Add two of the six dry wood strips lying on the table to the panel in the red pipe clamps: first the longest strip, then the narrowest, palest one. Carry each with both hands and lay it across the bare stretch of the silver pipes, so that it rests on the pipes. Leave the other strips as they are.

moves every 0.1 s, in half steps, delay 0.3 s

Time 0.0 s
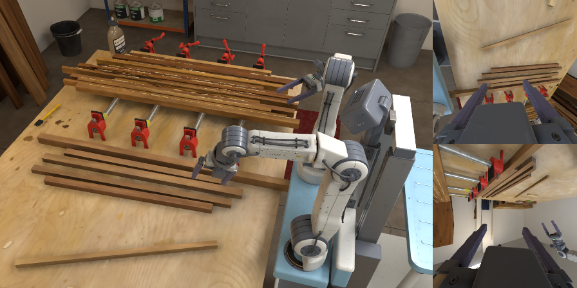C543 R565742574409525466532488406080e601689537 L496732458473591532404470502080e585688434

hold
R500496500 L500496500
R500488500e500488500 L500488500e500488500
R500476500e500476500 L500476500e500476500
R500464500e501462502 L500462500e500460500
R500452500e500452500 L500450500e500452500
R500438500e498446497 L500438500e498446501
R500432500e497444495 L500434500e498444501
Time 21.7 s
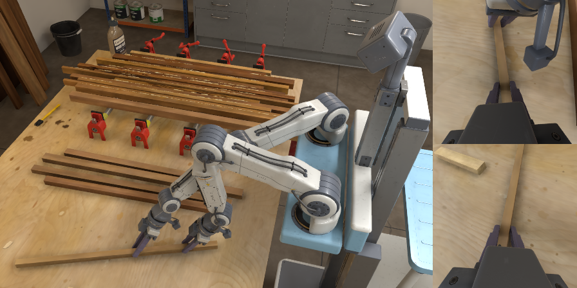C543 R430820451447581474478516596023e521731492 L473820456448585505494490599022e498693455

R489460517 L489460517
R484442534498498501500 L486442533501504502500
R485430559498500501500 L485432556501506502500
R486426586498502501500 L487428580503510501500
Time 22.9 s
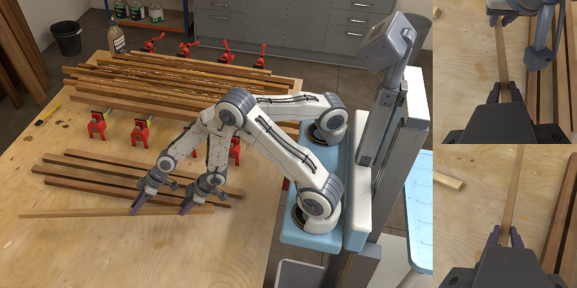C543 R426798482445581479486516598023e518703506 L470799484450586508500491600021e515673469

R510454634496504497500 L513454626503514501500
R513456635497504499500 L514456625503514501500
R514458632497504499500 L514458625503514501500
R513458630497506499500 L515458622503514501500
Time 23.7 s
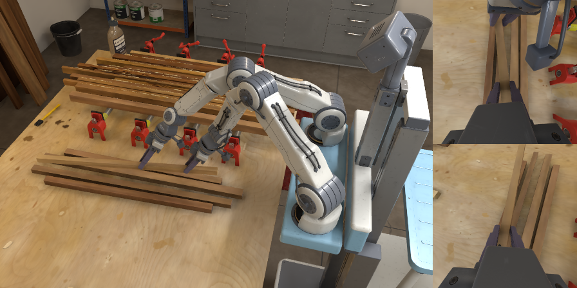C543 R430783529444581485498517599023e522685533 L474785525451586514512491599021e532669485

R519464638498506501500 L521464628503516501500
R520468640498508501500 L521468628504516503500
R522472639498508501500 L523472629504516503500
R524476638498508501500 L525476628504516503500
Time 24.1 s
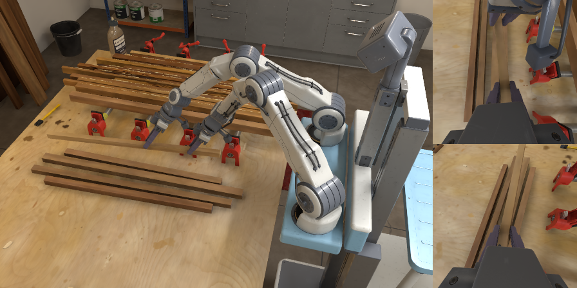C543 R433778548443581488503517599024e525682541 L476779542452586516518491598021e535671489

R527484639498508501500 L528484629503516501500
R529494639498506501500 L532494628503516501500
R534512635498506501500 L536512626504516500500
R539532627498504501500 L540534622
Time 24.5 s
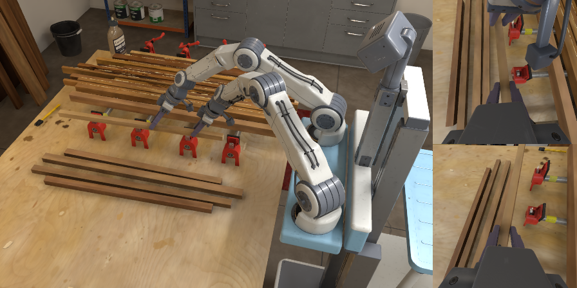C543 R437774571443581491509517598023e529681552 L480775562453586519523491597021e539677496

R542556609498502501500 L545558606505512502500
R544578588 L548580586
R545590560 L548592562
R542592534 L547594540503504501500
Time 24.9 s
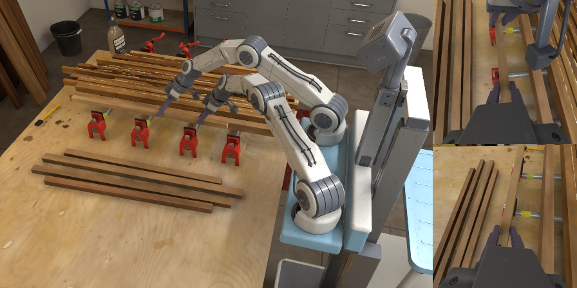C543 R442776593442581494513517598023e532685562 L485777582454586522528491596021e541691505

R538584515 L542586522
R533574502 L540576510
R529560495 L533562502
R524546494 L528548501
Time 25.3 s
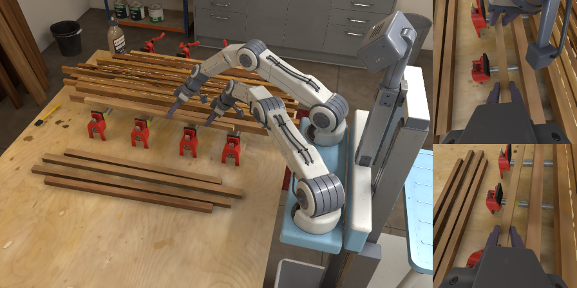C543 R450790603442581495514517598024e534693571 L492791592454586523529491595021e545710512

R517532493498496501500 L521534500
L513520499
R501508493
hold
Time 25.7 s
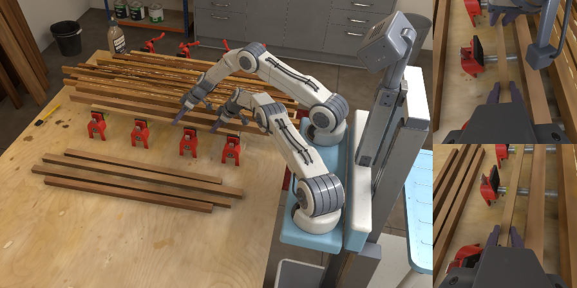C543 R455800603442581495514517598023e534698574 L498801592454586523529490595021e548718514

hold
hold
L500500500500500500500
hold
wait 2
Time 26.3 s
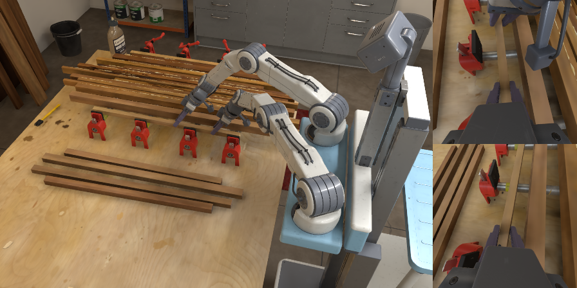C543 R456801603442582495515517598023e534698574 L498802592454586523529490595021e548718514

L500500500500500500500
hold
hold
hold
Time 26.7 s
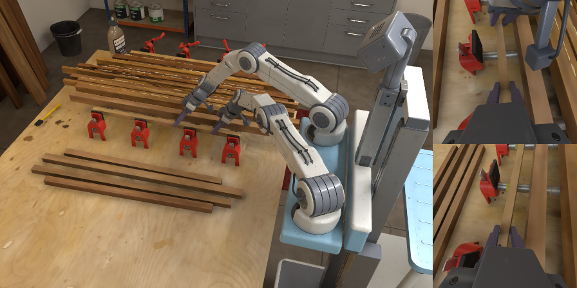C543 R456801603442582494514517598023e534698574 L498802592454586522528491596021e548719514

R496502497501498502512 L500500500502502499512
hold
hold
hold
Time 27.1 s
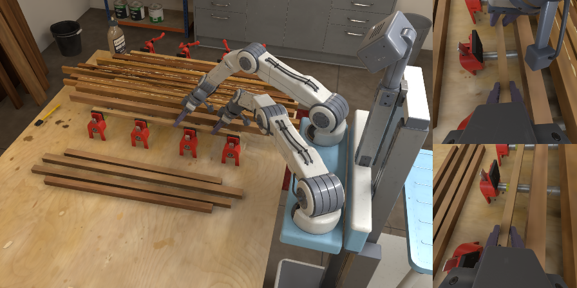C543 R456801603442581494514517598023e534698574 L498802592454586521528491596021e548719514

R501498497 L497496499
R501482497 L499484498501504502500
R501462497 L501466497501506502500
R500436496 L503442496
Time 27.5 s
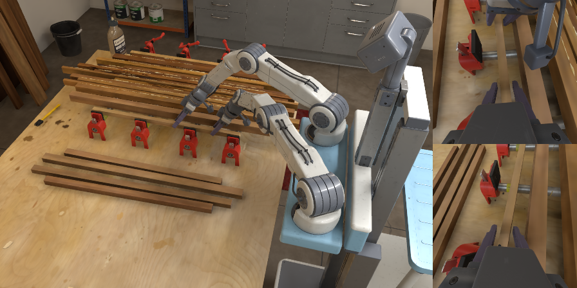C543 R455801603442581494513516598035e534699574 L498802592454586522528490595033e548718514

R502416492 L503418494
R505402484 L506404485
R508400477 L508400477
R510408469 L510408469
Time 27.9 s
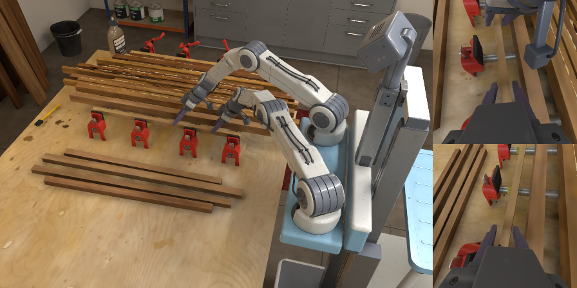C543 R455796603442581494513516598035e535695573 L498797592454586524531490595033e548712513

R511422466 L513420465
R511436466 L513436465
R510452469 L510452469
R507470480 L506472478
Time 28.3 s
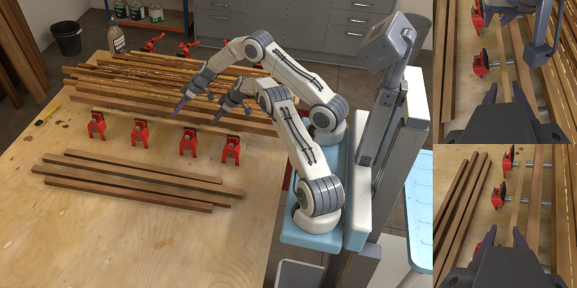C543 R456781599442581494513516598035e538682569 L499782589454586524531490594033e549697510

R505486488
hold
hold
hold
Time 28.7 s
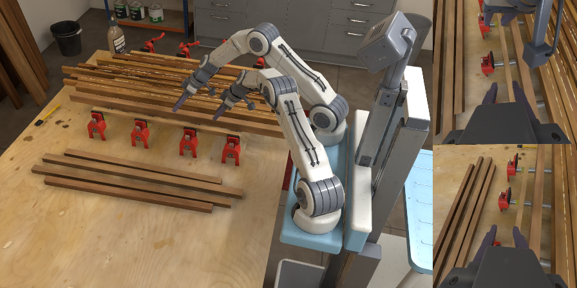C543 R458772594442581494513516598035e541674565 L501773584454586524531490594033e550686506

hold
hold
hold
hold
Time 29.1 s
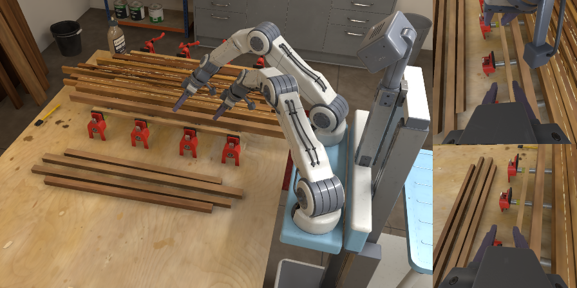C543 R458771594442581494513516598035e542673564 L501773584454586524531490595033e551685506

hold
hold
hold
hold
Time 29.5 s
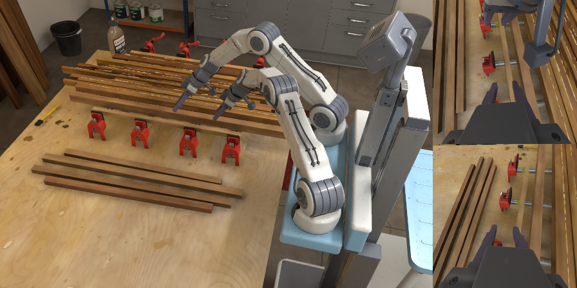C543 R458771594442581494513516598035e542673564 L501773584454586524531490595033e551685506

done
